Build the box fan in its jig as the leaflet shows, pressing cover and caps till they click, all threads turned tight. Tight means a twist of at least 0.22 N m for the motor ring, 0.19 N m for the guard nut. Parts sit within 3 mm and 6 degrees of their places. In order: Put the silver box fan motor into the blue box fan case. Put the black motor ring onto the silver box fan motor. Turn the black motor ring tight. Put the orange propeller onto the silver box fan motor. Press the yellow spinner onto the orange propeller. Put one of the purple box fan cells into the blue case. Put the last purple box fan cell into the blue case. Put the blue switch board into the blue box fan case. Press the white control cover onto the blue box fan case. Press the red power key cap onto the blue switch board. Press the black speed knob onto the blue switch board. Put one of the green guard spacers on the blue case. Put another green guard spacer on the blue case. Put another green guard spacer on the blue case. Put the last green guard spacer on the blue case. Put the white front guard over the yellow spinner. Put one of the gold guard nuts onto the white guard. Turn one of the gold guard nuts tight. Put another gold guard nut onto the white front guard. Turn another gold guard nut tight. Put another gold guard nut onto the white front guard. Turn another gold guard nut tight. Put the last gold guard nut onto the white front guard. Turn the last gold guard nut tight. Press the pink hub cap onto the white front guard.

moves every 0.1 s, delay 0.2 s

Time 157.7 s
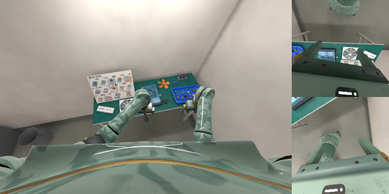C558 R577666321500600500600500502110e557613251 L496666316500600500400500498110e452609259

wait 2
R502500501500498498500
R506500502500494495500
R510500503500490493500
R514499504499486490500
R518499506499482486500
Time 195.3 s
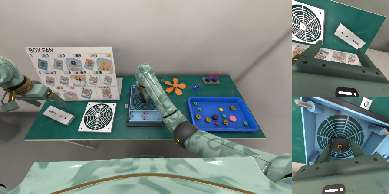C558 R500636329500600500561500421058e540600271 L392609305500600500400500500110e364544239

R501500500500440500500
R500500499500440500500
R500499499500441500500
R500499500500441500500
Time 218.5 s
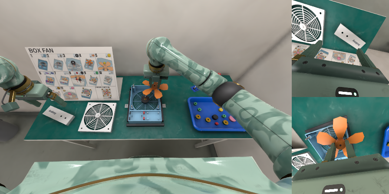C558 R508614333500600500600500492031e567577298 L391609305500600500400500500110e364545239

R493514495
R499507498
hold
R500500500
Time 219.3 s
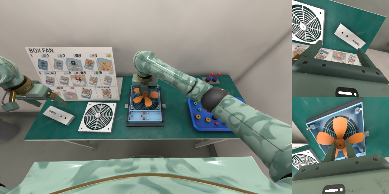C558 R500621328500600500600500492031e563581296 L391609305500600500400500500110e364544239

R500501500500501500500
R500503500
R500506500
R500509500
R500511499
R500513499
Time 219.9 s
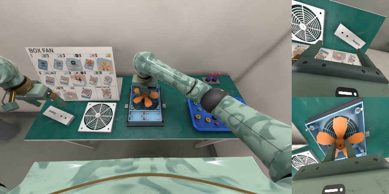C558 R500623329500600500600500491031e562583295 L391609305500600500400500500110e364544239

R500514499
R500512500
R500507500
hold
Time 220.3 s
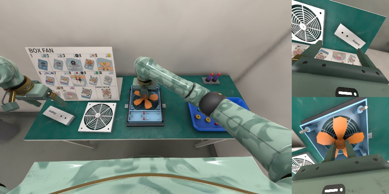C558 R500629329500600500600500491031e562585292 L391609305500600500400500500110e364544239

hold
R500500499500500500510
R500500499500500500509
hold
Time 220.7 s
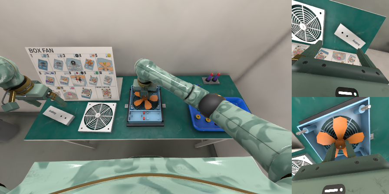C558 R500630329500600500600500491039e562586292 L391609305500600500400500500110e364544239

hold
R503493500
R508482499
R520480497e520495503
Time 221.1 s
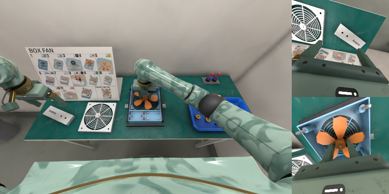C558 R501629328500600500600500491040e562585292 L392609305500600500400500500110e364544239

R537489495e535500497
R550497493e547502490
R557501492e551502485
R559502491e551501480
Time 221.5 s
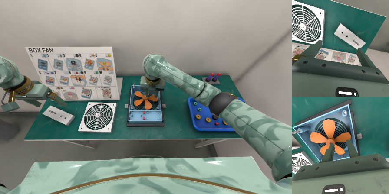C558 R515624327500600500600500491040e576584291 L392609305500600500400500500110e364544239

R560503491e550500476
R560503491e547498473
R560503491e545496471
R560503491e542493469
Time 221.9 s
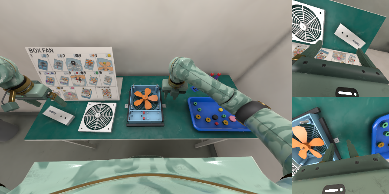C558 R541625323500600500600500491040e598585281 L391609305500600500400500500110e364544239

R559503491e539491467
R559502492e535489466
R559503492e533487466
R559503491e530484467
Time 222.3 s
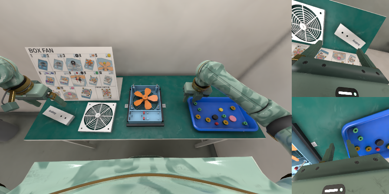C558 R567626320500600500600500491040e615581267 L391609305500600500400500500110e364544239

R560503491e528481467
R559502492e524479470
R557502492e521478473
R550502493e516480478
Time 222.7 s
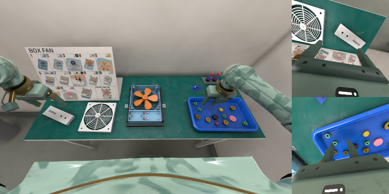C558 R592627316500600500600500491040e628573253 L391609305500600500400500500110e364544239

R540503494
R526505496
R512510498
R503510499
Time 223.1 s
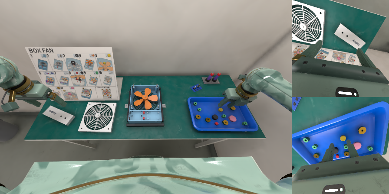C558 R610629314500600500600500491040e633566245 L391609305500600500400500500110e364544239

R500505499
hold
hold
hold
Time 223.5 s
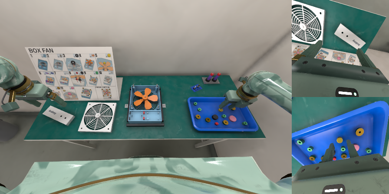C558 R611631313500600500600500491040e632567245 L391609305500600500400500500110e364544239

hold
R499509500
R498519501
R499521500
R500516500
R500508500
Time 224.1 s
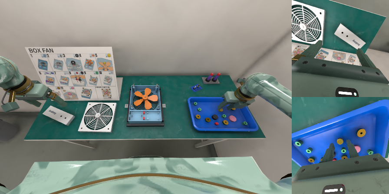C558 R610636314500600500600500491040e630571245 L391609305500600500400500500110e364544239

R500502500
hold
hold
hold
R500500499500501500460
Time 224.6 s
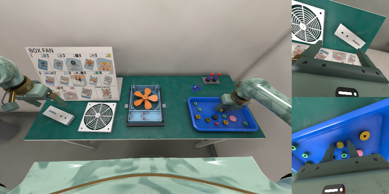C558 R610640314500600500600500491040e630573245 L391609305500600500400500500110e364544239

hold
hold
hold
R495493501
R485482502
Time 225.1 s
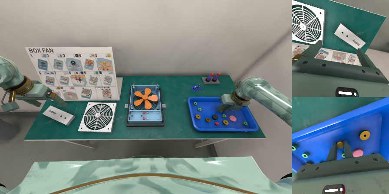C558 R610640314500600500600500490021e630572245 L391609305500600500400500500110e364544239

R470478504
R452483506
R441489509e481521526
R438491509e475523530
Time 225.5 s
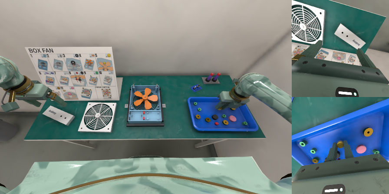C558 R601633315501600500599499490021e628573250 L391609305500600500400500500110e364544239

R437491509e472520532
R437491509
R437492508
R438492508
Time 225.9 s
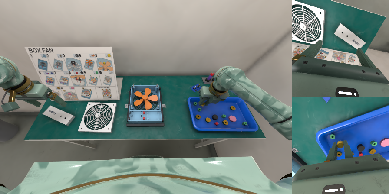C558 R574629319500600500600500490021e616582265 L391609305500600500400500500110e364545239

R438492508e461508535
R438492509e457506534
R438492509e454502532
R438491508e452499529
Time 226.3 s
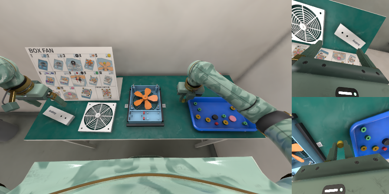C558 R546626323500600500600500490021e599585280 L391609305500600500400500500110e364545239

R437491508e449497526
R438492508e447495523
R444493508e450495517
R454494506e458495510
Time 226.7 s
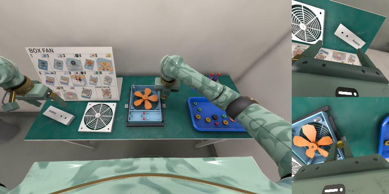C558 R519623327501600499599499490021e576583292 L391609305500600500400500500110e364545239

R467499504
R483505502
R494507500
R500504500
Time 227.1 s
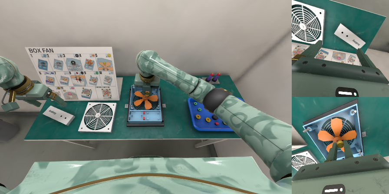C558 R501621329501600500600499490021e562582295 L392609305500600500400500500110e364545239

R501501500
hold
hold
hold
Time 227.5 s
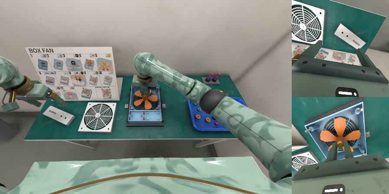C558 R500623329500600500599500490021e562583295 L391609305500600500400500500110e364545239

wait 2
R501501499
R501503499
R500506499
R500509499
R500511500
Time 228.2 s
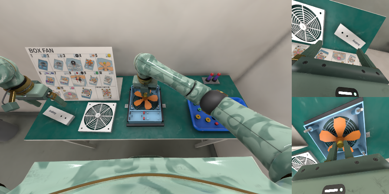C558 R500625329500600500599500490021e562583294 L391609305500600500400500500110e364545239

R500511500
R500511500
R501514500
R501515500
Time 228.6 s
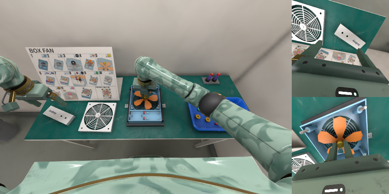C558 R500628330500600500600500490021e561585294 L391609305500600500400500500110e364545240

hold
hold
hold
R501505500
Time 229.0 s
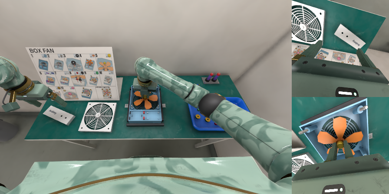C558 R500628330500600500600500490021e561586293 L391609305500600500400500500110e364545240

R501499500
R500497500
hold
hold
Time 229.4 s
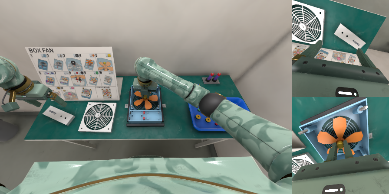C558 R501628329500600500599500490021e562585293 L391609305500600500400500500110e364544239

hold
R500498500500500500511
hold
hold
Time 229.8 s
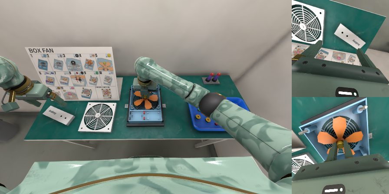C558 R500628329500600500599500490023e562585293 L391609305500600500400500500110e364544239

hold
R501498499499499500500
R506489500498495500500
R514481503497490500500e510492506
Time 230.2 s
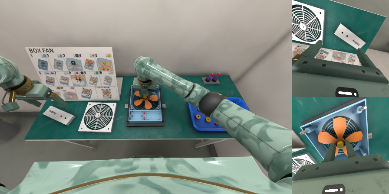C558 R501627329500600500600500490032e562585293 L391609305500600500400500500110e364544239

R530483507493479500500e517491506
R545491511490467498500e523489507
R554498514488460496500e527480510
R559502515488458495500e526475511
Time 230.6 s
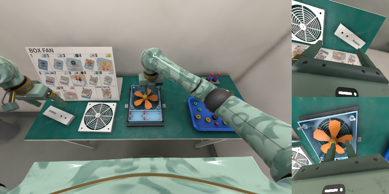C558 R513621332502600491598500522032e569580296 L391609305500600500400500500110e364544239

R560502516489458493500e523474510
R561502516490457491500e520475509
R561502518491457489500e518480505
R561502519493457488500e518489499
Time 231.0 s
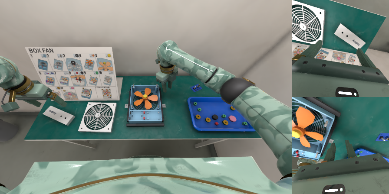C558 R539622339522596482565500576032e580570300 L391609305500600500400500500110e364544239

R561502520496457487500
R560502521498457487500
R559503522500457486500
R558502524502457486500
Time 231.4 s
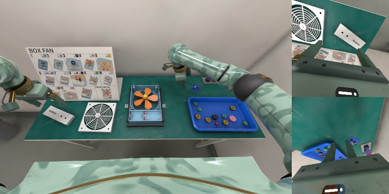C558 R565623348547588497506500600032e589570297 L391609305500600500400500500110e364545239

R557502524505457487500
R556501525507456488500
R550501524508459490500
R543501521508463492500
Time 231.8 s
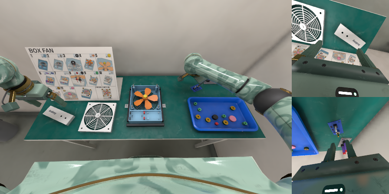C558 R590624358553577534446500584032e607571285 L391609305500600500400500500110e364544239

R532501516508471494500
R522502511506478496500
R510507506504487499500
R503510502
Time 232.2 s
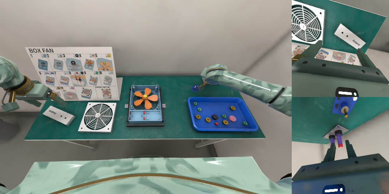C558 R606625366539568562415501553032e621565274 L391609305500600500400500500110e364545239

R500507500
hold
R499500499500500500500
hold
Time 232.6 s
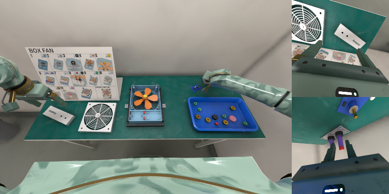C558 R607628366537567565413500549032e622566273 L391609305500600500400500500110e364545239

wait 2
R503505505
R506511510
R506512510
R506508508
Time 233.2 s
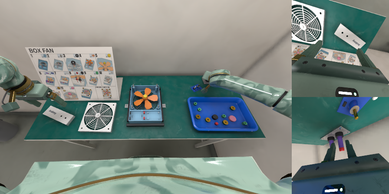C558 R608631368537567564413500549032e620567274 L391609305500600500400500500110e364545239

R503504504
hold
hold
hold
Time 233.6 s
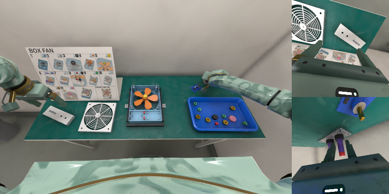C558 R609633370537567565413500549032e618568275 L391609305500600500400500500110e364545239

hold
R500500500500500500468
hold
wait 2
R500492500
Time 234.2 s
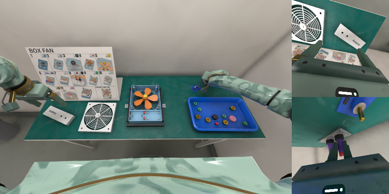C558 R609633370537567565413500549017e618568275 L391609305500600500400500500110e364545239

R500479500
R493473495498502501500
R481478487494505504500
R468487479489509507500
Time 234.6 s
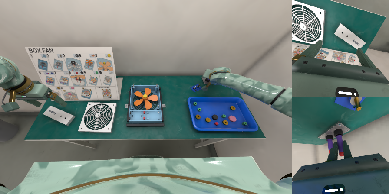C558 R608626370537568563414500550017e620565275 L391609305500600500400500500110e364545239

R454493472485512511500
R445497466483514513500
R442497464482515514500e481501521
R441497464482515515500e481499521
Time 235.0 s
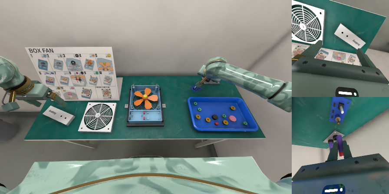C558 R590622358534584543423499564017e617565279 L391609305500600500400500500110e364545239

R441497465483515517500e481499519
R440497465485515517500e483499516
R440495464486515518500
R439495464487515519500
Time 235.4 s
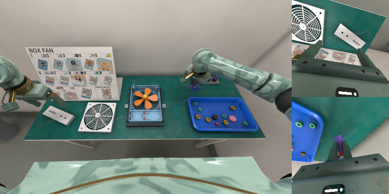C558 R565621343518597515439499579017e609565287 L391609305500600500400500500110e364544239

R438495465487516520500
R438494467489515521500
R438493467490515521500
R437493467491515522500
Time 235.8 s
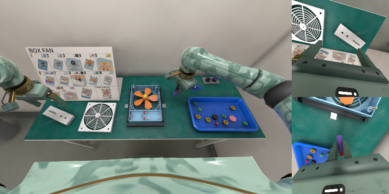C558 R539619329491600497458499591017e604566290 L391609305500600500400500500110e364544239

R437493467493515523500
R438492468494515523500
R438491469495515523500e486532487
R441495471497515522500
